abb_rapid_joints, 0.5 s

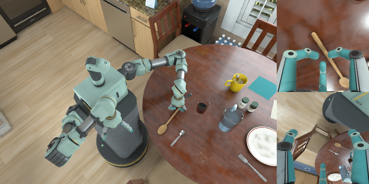R joints 133 32 -79 110 -92 133 129, 310 -121 1273, 0 0 -100, 0 100 0, 142, tips 0 -82 147, 71 41 147, -71 41 147. L joints 77 68 -76 126 -133 114 25, 391 328 944, 5 0 -100, 100 9 5, 25, tips 0 23 130, 17 -10 128, -17 -10 128. Torso joints 367. Camera 720 -264 2221, -42 33 -84, 71 70 -8
T_ROB_R: MoveAbsJ [132.5,31.8,-79.3,109.6,-92.4,133.5,128.8], vmax, fine, tool0;
T_ROB_R: g_MoveTo 142.1;
T_ROB_R: Set_thumb [0.0,-81.8,146.7];
T_ROB_R: Set_index [70.7,40.8,146.7];
T_ROB_R: Set_middle [-70.7,40.8,146.7];
T_ROB_L: MoveAbsJ [76.9,67.9,-75.6,126.2,-132.8,114.2,24.8], vmax, fine, tool0;
T_ROB_L: g_MoveTo 25.0;
T_ROB_L: Set_thumb [0.0,22.7,129.7];
T_ROB_L: Set_index [16.7,-9.9,128.2];
T_ROB_L: Set_middle [-16.9,-9.7,128.5];
Set_torso [367.1];

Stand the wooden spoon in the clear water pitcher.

T_ROB_L: MoveAbsJ [73.8,67.6,-76.5,125.9,-134.7,111.1,26.3], vmax, fine, tool0;
T_ROB_L: g_MoveTo 39.9;
T_ROB_L: Set_thumb [0.0,27.9,133.1];
T_ROB_L: Set_index [24.0,-14.1,132.7];
T_ROB_L: Set_middle [-24.1,-14.0,132.9];
